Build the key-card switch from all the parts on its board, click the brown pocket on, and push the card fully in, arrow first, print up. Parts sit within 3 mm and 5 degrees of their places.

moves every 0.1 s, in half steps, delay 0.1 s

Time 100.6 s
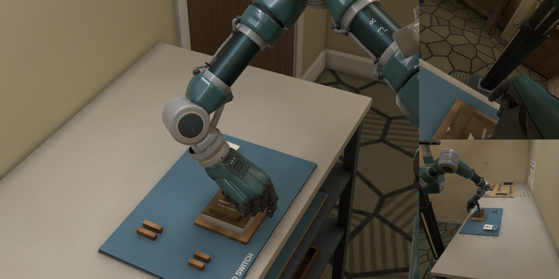C539 R506713464502599517586507450044t514507625i515587626m507543574r490540566l478539559e537616496

hold
R503500497
R503496497t499501501
R503490497
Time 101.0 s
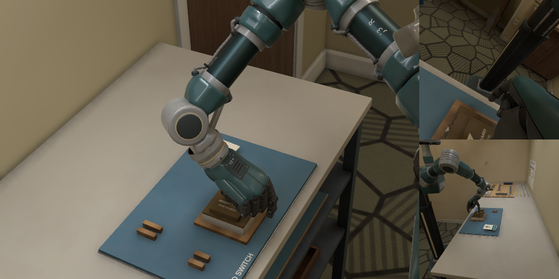C539 R506713463503599517586506450045t515505624i515587626m507543574r490540566l478539559e536616495

R500482500t499502501
R499476504t500501500
R497478510
R498482514t501499500
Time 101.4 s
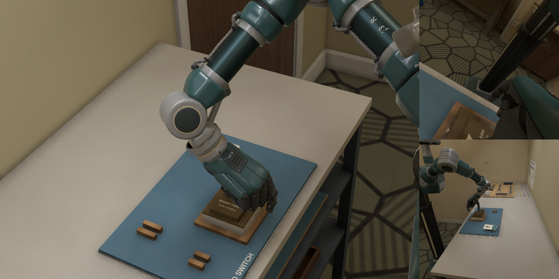C539 R505709464504599516586505450043t514507625i515587626m507543574r490540566l478539559e538615496

R499490510
hold
hold
hold
hold
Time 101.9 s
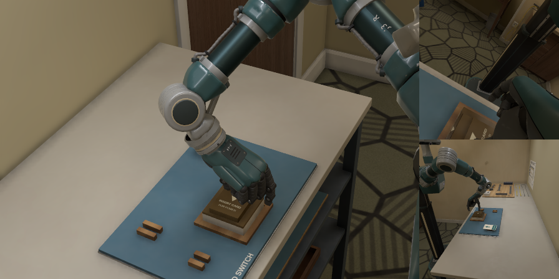C539 R505708466504599516586505450045t515506625i515587626m507543574r490540566l478539559e539614496

hold
Rt500498500i501503500m499500504
Rt500493500i503509500m499504522
Rt500487499i506513500m498527543
Rt500485499i506514499m500552545
Rt500489498i505509498m499556527
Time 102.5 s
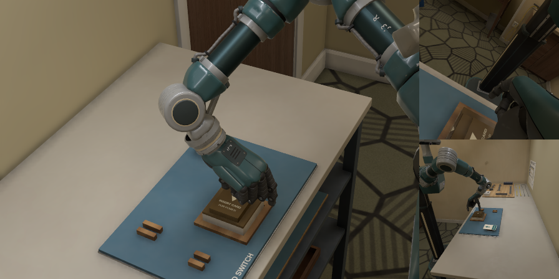C539 R505708466504599516587505450058t515499625i518596626m505548598r490540566l478539559e539614496

Rt500494499m502536507
Rm501517499
Ri501501500
hold
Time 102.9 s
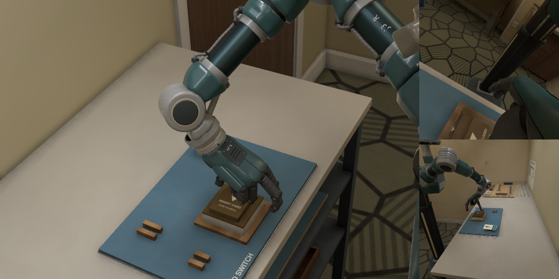C539 R505708466504599516587505450096t515488623i523605624m506603625r490540566l478539559e539614496

R501498498500502500500t500503501i500493502m501496501
R503490503500508500500t500508501i500486501m501490500
R509480511498516499500t500511501i500486501m500487500
R517476521498532501500t500512501i500490500m500488500
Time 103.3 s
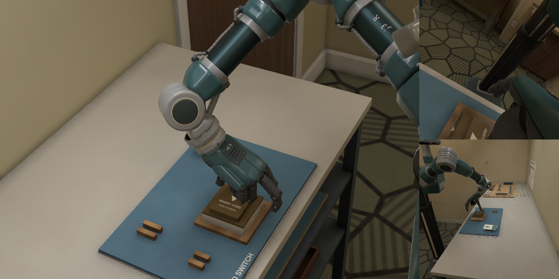C539 R505707466504599516585505448094t515491624i523598626m506601625r490540566l478539559e540614497

R523476531498546501500t500512500i500496500m500488500
R527482536495554503500t500510500i500496500m500495500
R529490539495558503500t500504500i500497500m500495500
R529494539497558503500t500503500i500496500e587514532
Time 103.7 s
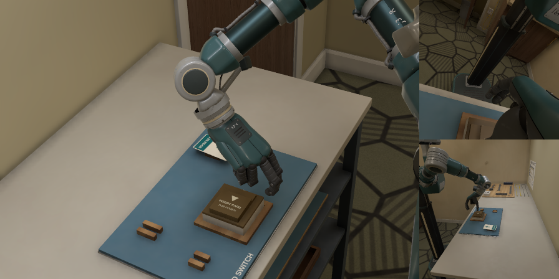C539 R509703473507599511566504425067t515506625i524588626m506587625r490540566l478539559e553615503

R527496538497558503500t500504500i500499500m500497500r500500499e588520528
R527496538497558503500t500501500i500499500m500499500r499500500
R529496539499558504500t500504500i500498500m500497500
R530496541501558504500t500499500i500499500m500501500
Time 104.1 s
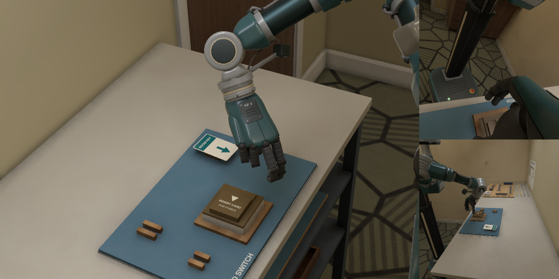C539 R515702481509600505529502404060t515510625i524585626m506584625r490540566l478539559e572619510

R531496539501558504500m500501500
R527496538498554506500t500499500r501500500
R522496535498548506500
R517498536501550504500e579670482
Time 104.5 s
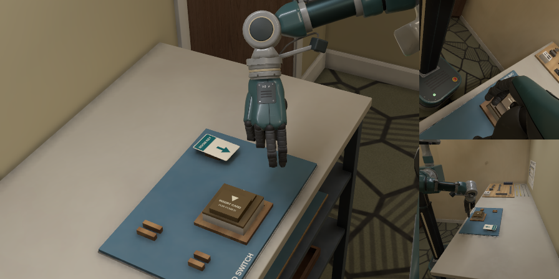C539 R521701490506600501488502401060t515509625i523584626m506584625r490540566l478539559e596634512

R514498541501554504500e562662469
R507500552501558504500
R491502558503558505500
R462504556503544503500
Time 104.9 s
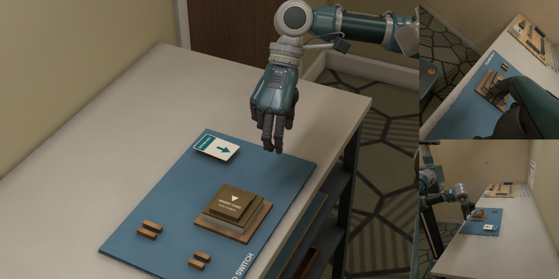C539 R523701499502600498452499413060t515509625i523584626m506585625r490540566l478539559e609665507

R437506549501522502500e466420528
R427506538e446348537
R436506528501498502500e431322527
R444506522501494502500e416352511
